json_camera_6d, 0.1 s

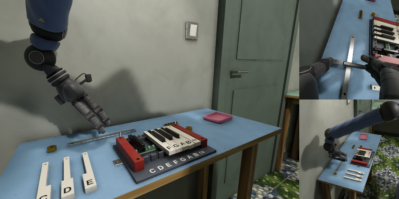R -184 81 548, 51 77 38, 57 3 -82, 86, tips 0 -58 177, 15 43 178, -15 58 178. Base. Camera 1047, -1 -98 -20
{"arm": {"position": [-0.184, 0.081, 0.548], "rotation": [0.646, -0.633, 0.427, 0.569, 0.027, -0.822], "gripper": 0.086, "thumb": [0.000, -0.058, 0.177], "index": [0.015, 0.043, 0.178], "middle": [-0.015, 0.058, 0.178]}, "base": [0.000, 0.000, 0.000]}

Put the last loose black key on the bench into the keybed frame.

{"arm": {"position": [-0.180, 0.057, 0.541], "rotation": [0.642, -0.635, 0.430, 0.568, 0.016, -0.823], "gripper": 0.071, "thumb": [0.000, -0.050, 0.177], "index": [0.015, 0.043, 0.178], "middle": [-0.015, 0.046, 0.178]}, "base": [0.000, 0.000, 0.000]}
